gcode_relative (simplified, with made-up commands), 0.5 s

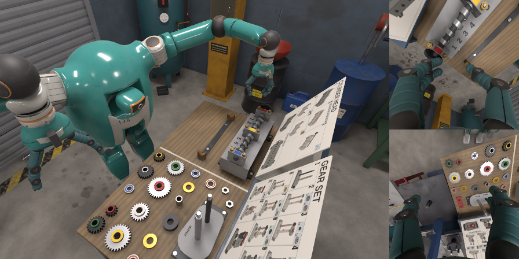R 417 -319 1206, 0 1 -100, 0 100 1, 126, tips 0 -75 146, 12 74 147, -12 74 147. L 476 456 1059, 0 0 -100, -66 -75 0, 44, tips 0 31 145, 12 -30 146, -12 -30 147. Base. Camera 845 -343 1629, -49 52 -70, 72 69 1

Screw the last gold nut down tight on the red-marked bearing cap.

T2 G91 G1 X-54.1 Y-26.5 Z14.0 A0.3 B0.2 C25.9 S44.5
